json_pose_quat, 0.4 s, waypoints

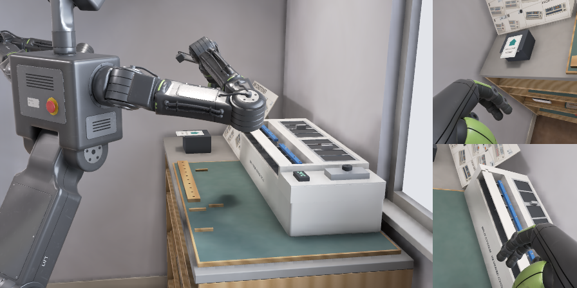R 406 -252 295, -1 0 -100, 100 -2 -1, 37, tips 15 21 125, 24 73 126, 6 73 125, -10 40 66, -21 39 59. L 410 250 249, 1 0 -100, -100 1 -1, 47, tips 15 -16 125, 24 -78 126, 6 -78 126, -10 -40 66, -21 -39 59. Base. Camera -948 -1238 639, 78 57 -26, 59 -80 1
{"right": {"position": [0.406, -0.252, 0.295], "rotation": [0.002, -0.715, -0.699, 0.003], "gripper": 0.037, "thumb": [0.015, 0.021, 0.125], "index": [0.024, 0.073, 0.126], "middle": [0.006, 0.073, 0.125], "ring": [-0.010, 0.040, 0.066], "little": [-0.021, 0.039, 0.059]}, "left": {"position": [0.410, 0.250, 0.249], "rotation": [0.004, -0.704, 0.710, -0.001], "gripper": 0.047, "thumb": [0.015, -0.016, 0.125], "index": [0.024, -0.078, 0.126], "middle": [0.006, -0.078, 0.126], "ring": [-0.010, -0.040, 0.066], "little": [-0.021, -0.039, 0.059]}, "base": [0.000, 0.000, 0.000]}

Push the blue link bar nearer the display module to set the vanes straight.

{"right": {"position": [0.406, -0.250, 0.292], "rotation": [0.004, -0.714, -0.701, 0.001], "gripper": 0.036, "index": [0.024, 0.073, 0.125], "ring": [-0.010, 0.040, 0.065], "little": [-0.022, 0.039, 0.059]}, "left": {"thumb": [0.015, -0.015, 0.125], "index": [0.024, -0.079, 0.126], "middle": [0.006, -0.079, 0.126], "ring": [-0.010, -0.041, 0.066]}}
